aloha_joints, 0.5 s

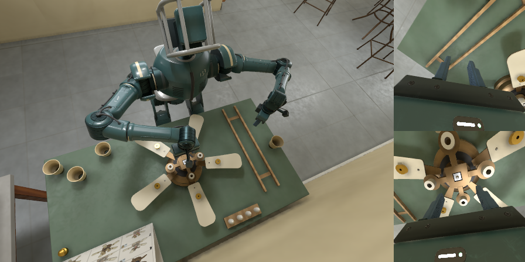R joints 115 38 -104 108 -70 86 66, 417 -133 205, -1 0 -100, 2 -100 0, 74. L joints 90 70 -74 119 98 -104 -95, 374 303 195, 0 0 -100, 57 -82 0, 40. Torso joints 325. Base. Camera 653 -261 1024, -36 25 -90, 37 92 11
[1.575, 1.224, -1.285, 2.083, 1.717, -1.821, -1.653, 0.36, 2.013, 0.655, -1.809, 1.883, -1.222, 1.508, 1.150, 0.67, 0.325, 0.000, 0.000, 0.000]

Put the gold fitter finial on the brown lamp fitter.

[1.576, 1.223, -1.284, 2.085, 1.718, -1.822, -1.651, 0.36, 2.012, 0.657, -1.809, 1.884, -1.222, 1.508, 1.151, 0.67, 0.325, -0.004, -0.012, 0.014]
